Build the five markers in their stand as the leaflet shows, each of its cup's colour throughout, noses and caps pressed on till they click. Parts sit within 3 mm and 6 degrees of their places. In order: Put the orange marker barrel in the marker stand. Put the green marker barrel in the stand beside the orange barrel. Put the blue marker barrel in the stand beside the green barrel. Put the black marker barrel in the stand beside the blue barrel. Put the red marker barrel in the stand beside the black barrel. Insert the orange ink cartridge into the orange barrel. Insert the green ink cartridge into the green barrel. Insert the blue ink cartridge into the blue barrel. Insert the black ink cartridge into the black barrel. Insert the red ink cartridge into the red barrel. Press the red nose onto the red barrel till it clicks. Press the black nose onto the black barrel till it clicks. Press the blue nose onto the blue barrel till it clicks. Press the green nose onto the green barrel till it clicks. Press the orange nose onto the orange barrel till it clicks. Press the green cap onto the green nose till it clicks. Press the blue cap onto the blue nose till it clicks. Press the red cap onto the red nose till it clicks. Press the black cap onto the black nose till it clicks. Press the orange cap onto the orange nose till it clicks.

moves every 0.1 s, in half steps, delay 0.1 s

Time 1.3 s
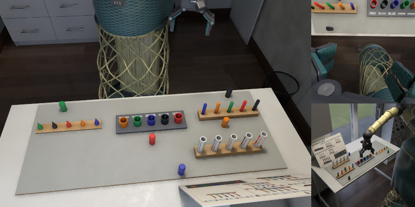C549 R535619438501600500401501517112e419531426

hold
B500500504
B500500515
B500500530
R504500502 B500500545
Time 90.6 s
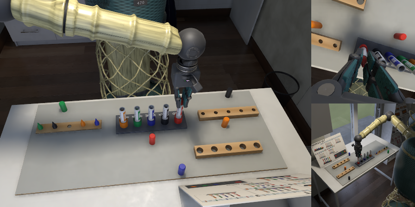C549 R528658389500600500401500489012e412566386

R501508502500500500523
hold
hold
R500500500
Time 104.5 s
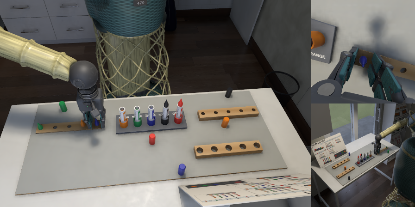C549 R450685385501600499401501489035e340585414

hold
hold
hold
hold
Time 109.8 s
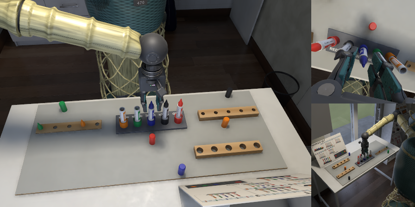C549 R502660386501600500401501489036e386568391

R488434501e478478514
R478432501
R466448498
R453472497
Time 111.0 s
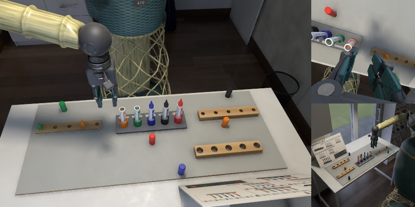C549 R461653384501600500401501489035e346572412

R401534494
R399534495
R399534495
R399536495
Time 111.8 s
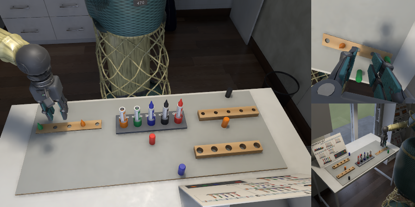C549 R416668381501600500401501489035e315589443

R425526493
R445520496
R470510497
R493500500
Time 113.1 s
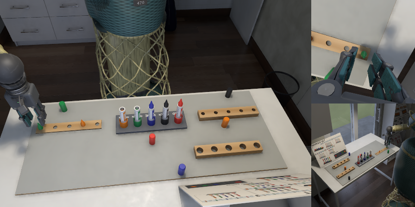C549 R398675379501600499401501489035e307596457

R498536501
R498568501
R498556501
R500522500
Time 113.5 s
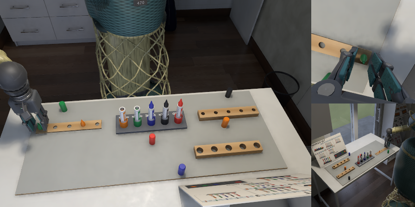C549 R398684379501600499401501489035e308596455

hold
hold
R501500502500500500465
hold
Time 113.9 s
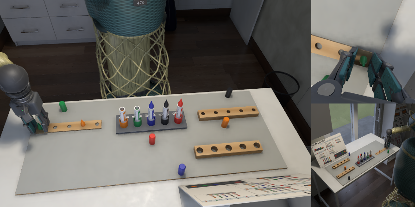C549 R398685379501600499401501489035e308596455

hold
hold
hold
hold
R502496499
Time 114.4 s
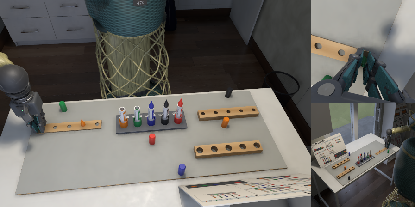C549 R397685379501600499401501489012e308596455

R503478500
R511458502
R535448504
R560446503501500502500
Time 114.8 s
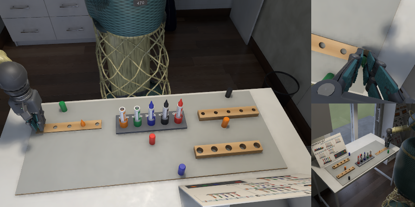C549 R398681379501600499401501489012e308596455

R582452504e532476439
R596460506e544472428
R604466510
R605466507
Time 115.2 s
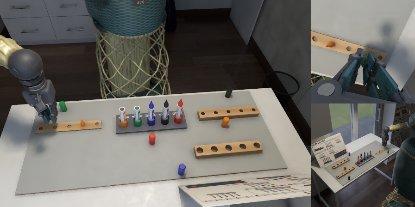C549 R415670380500600500401500489012e315590443

R606468506
R606468506
R605468507
R605468507
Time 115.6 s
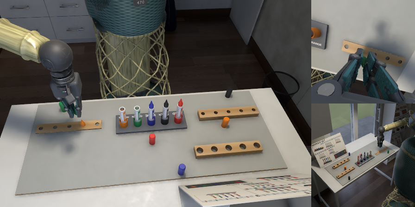C549 R438663382500600499401500489012e329581426

R605468507e580468433
R605470507e581472438
R605470507e588470440
R604470506e591468445
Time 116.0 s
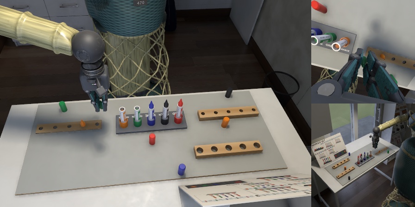C549 R461657383500600500401500489012e346573411

R601476505e590472451
R594486505e585480457
R569504506502500499500
R541518502
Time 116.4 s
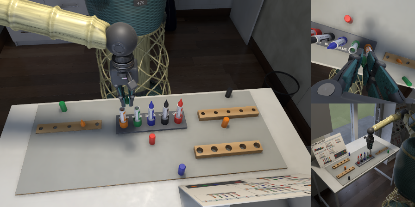C549 R483652385500600500401500489012e366567400

R517516500
hold
hold
hold
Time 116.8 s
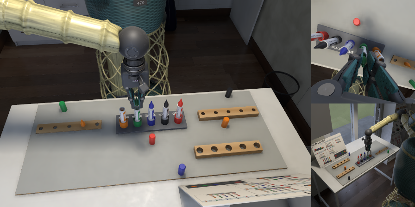C549 R489654385501600501401501489012e372567397

R501512502
R501522502
R501524502
R502520499
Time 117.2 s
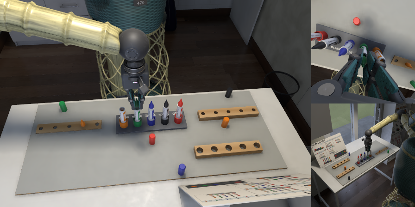C549 R489657385501600501401501489012e372568396

R502522499
R501526502
R500520503
R500516503
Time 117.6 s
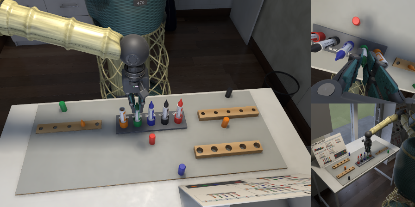C549 R489660385501600500401501489012e373570396

R500498500
R500482500
R500478500
R500486503
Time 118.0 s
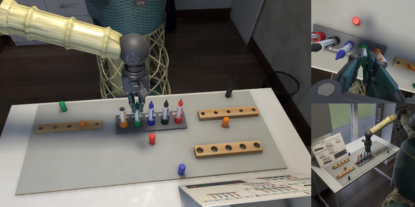C549 R489659385501600501401501489012e373569396

hold
hold
R500506500
R500512500
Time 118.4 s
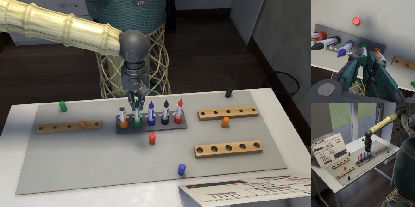C549 R489658385501600500401501489012e373568396

R503512500
R503508500500500500523
hold
hold
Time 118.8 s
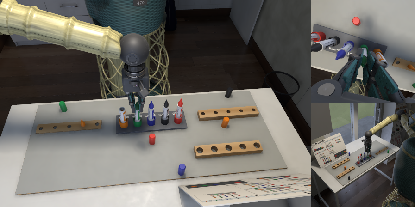C549 R489660385501600500401501489014e373569396

hold
R500496500
R500476500e495494504
R498452501e490488507
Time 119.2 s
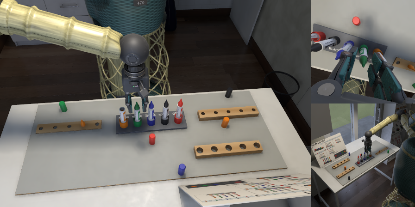C549 R489660385501600500401501489035e373569396

R491436502
R480438500
R467458499
R454484499
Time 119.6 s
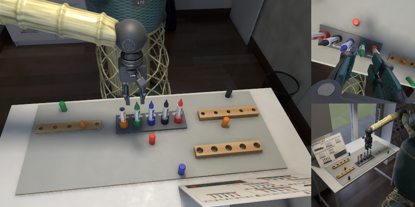C549 R487648385501600500401501489035e369565399

R434516499
R420540499498500501500
R410554499
R410560499e420546544
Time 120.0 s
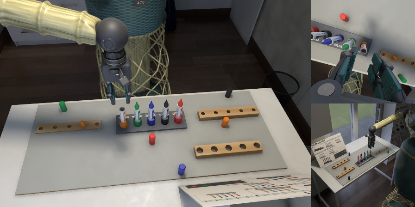C549 R473650384501600500401501489035e356568405

R410562499e423552547
R410562499e428544551
R414558499e434538552
R420556499
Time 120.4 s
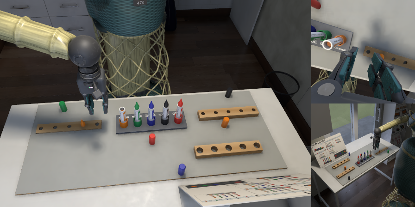C549 R453664384501600500401501489035e339578416

R433548500
R450534500
R473518500
hold
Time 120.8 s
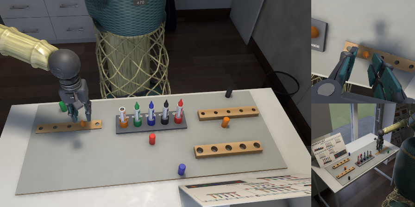C549 R437674384501600500401501489035e329584425

hold
hold
R503536500
R503568500
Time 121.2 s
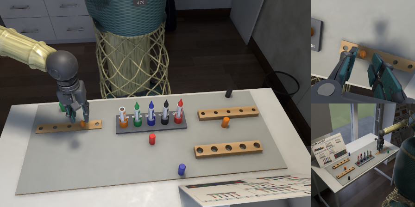C549 R436675384500600499401500489035e328585426

R502556499
R500524500
R501504502499500498500
R501498502
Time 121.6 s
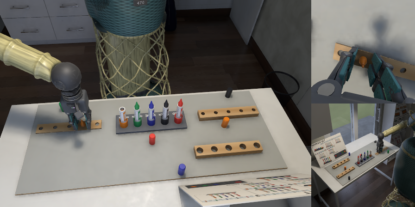C549 R436685383500600500401500489035e330587423

hold
R500500500500500500465
hold
R501498502
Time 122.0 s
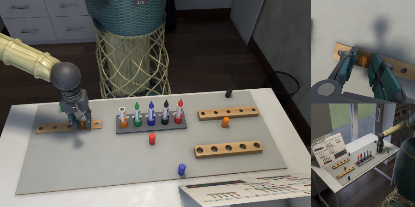C549 R436685384501600499401501489034e330587424

hold
R503496500
R503476500
R503452500
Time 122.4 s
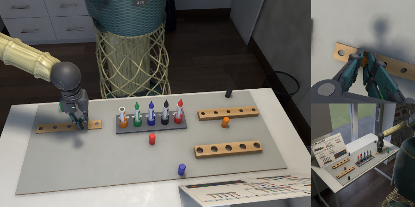C549 R437685384501600499401501489012e330587424

R516430501e498484504
R531420502e513478490
R553424501501500502500e533468471
R572434499
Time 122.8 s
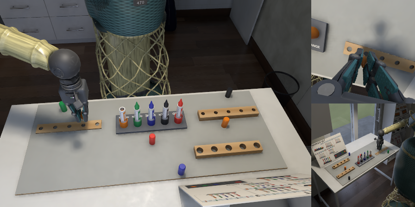C549 R440671384501600499401501489012e330583424

R589450499
R594464500
R597470500
R590474501502500499500e581476448
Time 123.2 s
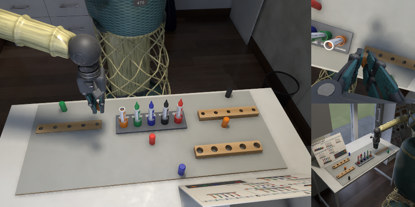C549 R458660384500600500401500489012e344575412

R576478501e565482460
R556484498e547488473
R530492500
R508498501500500500500
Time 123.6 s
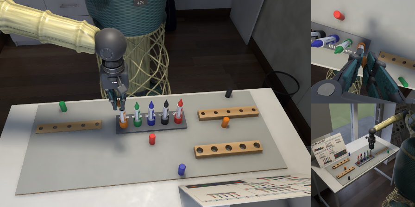C549 R475655384500600500401500489012e359570403

hold
hold
R502510499
R502522499
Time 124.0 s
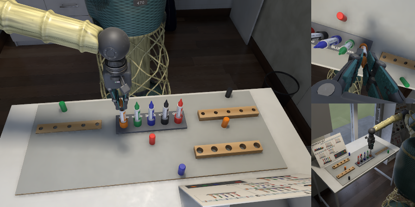C549 R476655384500600501401500489012e360569403

R500524500
R500520500
R501522502
R501526502
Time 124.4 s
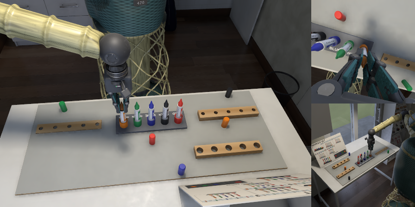C549 R476659383500600501401500489012e361571402

R500520500
R498514501
R498498501
R500480500
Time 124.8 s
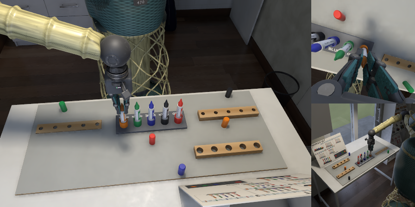C549 R476661384500600500401500489012e361572402

R500478500
R501488502
hold
hold
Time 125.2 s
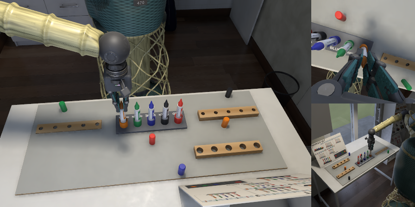C549 R476658384500600500401500489012e360570402

hold
R501498502
hold
R501506502
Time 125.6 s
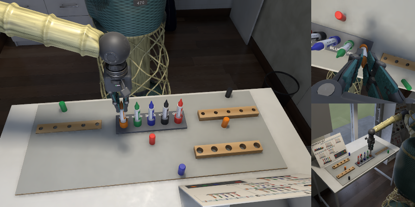C549 R476658383500600500401500489012e360570402

R500512500
R500512500
R501508502500500500531
hold
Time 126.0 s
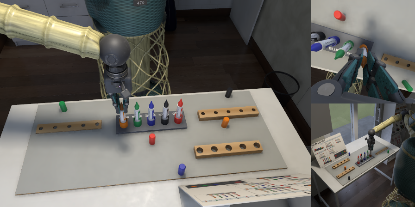C549 R476660383500600501401500489012e361571402

hold
hold
R500494500
R500474500e494496505
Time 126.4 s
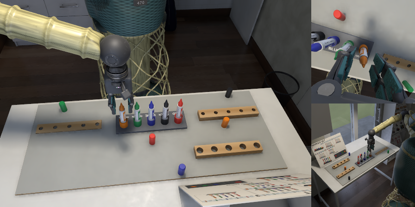C549 R476660384500600500401500489043e361571402

R498452501e492486509
R491438504e483480515
R482436506
R470454510
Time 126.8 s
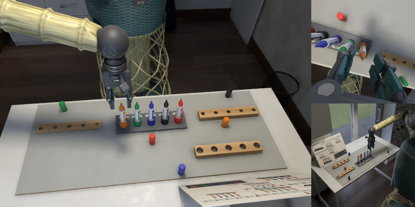C549 R475651384500600500401501489043e358568404

R459476515500500500500
R438504521
R422526525
R411540528
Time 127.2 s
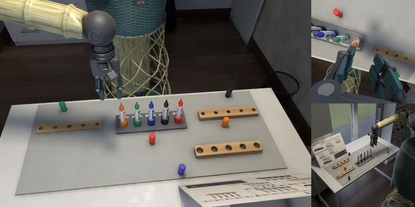C549 R465646387501600500401501489043e348568411

R410546529
R410550529
R411550531
R411550531
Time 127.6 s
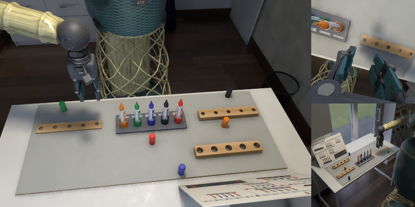C549 R445656393501600500401501489043e330577425

R410550529498500501500
R411548528
R419544528500500500500
R432538526
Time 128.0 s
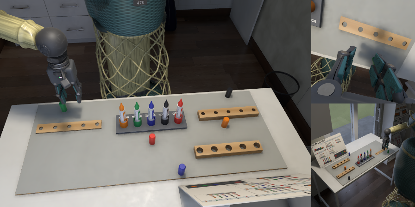C549 R425667399501600499401501489043e315589444

R450528517
R473516507
R492504503
hold
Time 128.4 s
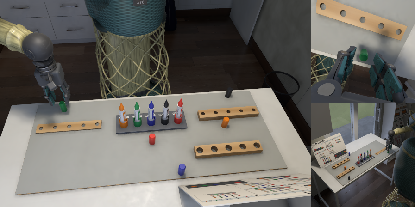C549 R414673403501600499401501489043e307596457

hold
R502530499
R502556499
R502544499
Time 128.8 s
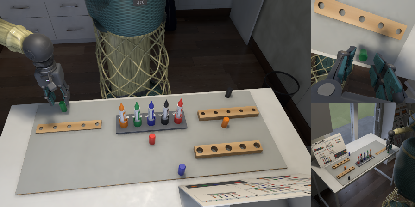C549 R413676403501600500401501489043e307596456

R501516502
hold
R501500502
R502500499500500500460
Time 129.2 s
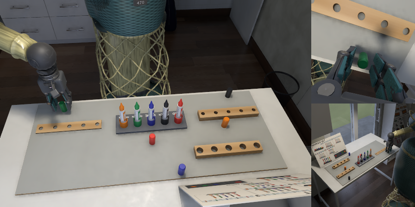C549 R413682403501600500401501489043e308596455

R502500499500500500460
R501498502500500500460
R501498502500500500473
hold
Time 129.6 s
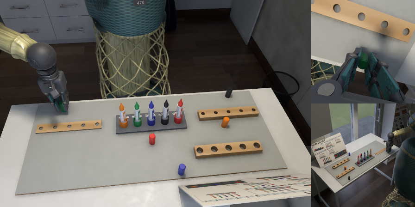C549 R414682403501600500401501489020e308596455

hold
R503496500
R507478500
R518456497
R543444491
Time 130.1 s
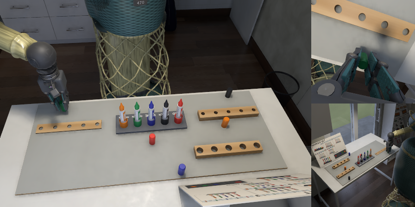C549 R414680403501600500401501489019e308596455

R568440484e541466430
R585444480e553458414
R591450478e562456409
R592454479500500500500e571446411
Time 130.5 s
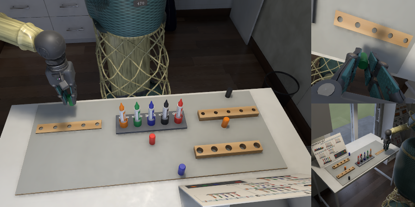C549 R427667400501600499401500489019e316589441

R593454478e573452417
R594452475e577452423
R595454477e581452428
R595454477e583452434
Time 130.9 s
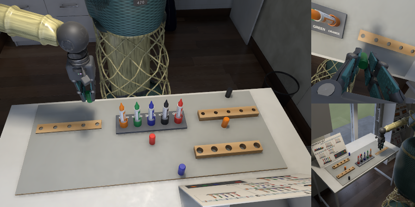C549 R448657395500600500401500489019e332577423

R593456478e585456440
R593454478e584462445
R593454478500500500500
R591462478
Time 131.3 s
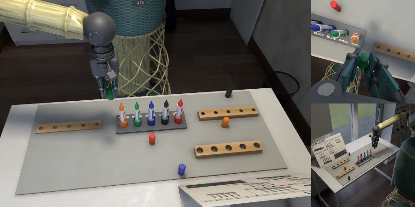C549 R469647390500600500401500489019e352567409

R585474480
R564494485
R538512491
R516514495
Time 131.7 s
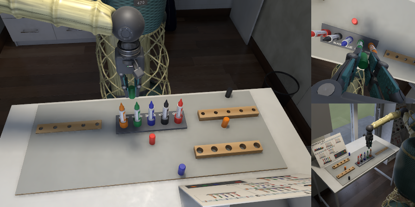C549 R486642385500600500401500489019e369561400

hold
R501500502502500499500
hold
R500500500
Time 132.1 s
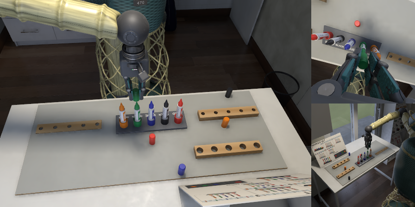C549 R489643385500600500401501489019e371562399

hold
hold
hold
R498498501
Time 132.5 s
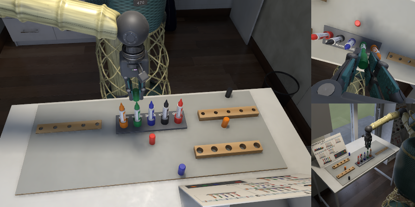C549 R489643385501600501401501489019e371562399

hold
hold
hold
hold
R503516500
